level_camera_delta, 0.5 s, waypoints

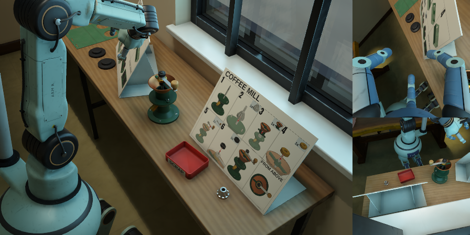R -200 691 1162, -41 69 60, 67 67 -31, 80, tips 0 -54 146, 39 23 147, -39 23 147. Camera 988, 0 67 74, 100 1 0

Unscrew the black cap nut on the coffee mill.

R575534476433574513462t500521498i478487495m522487495
